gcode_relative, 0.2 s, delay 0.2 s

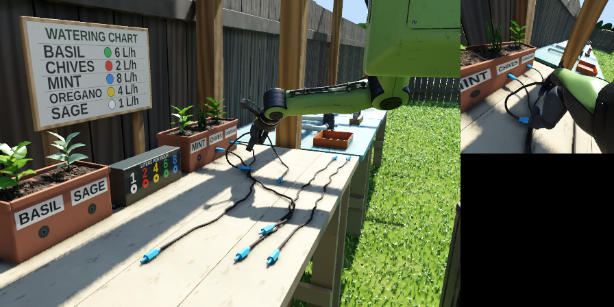R 429 -522 80, 40 -7 -91, 10 -99 12, 16, tips 17 25 106, 17 69 108, 7 44 74, -10 40 66. Base. Camera 157 574 370, 28 -92 -26, -96 -29 0

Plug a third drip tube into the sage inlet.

G91 G1 X0.0 Y0.0 Z0.0 A0.0 B0.0 C0.0 S16.4
